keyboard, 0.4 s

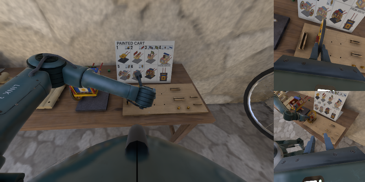R 392 170 216, -58 64 50, 65 -1 76, 30. L 22 418 368, -3 70 72, 100 0 4, 11. Base. Head 0 48. Camera 545, 0 74 67, 100 0 0

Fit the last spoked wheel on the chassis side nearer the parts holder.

L> r4 x11
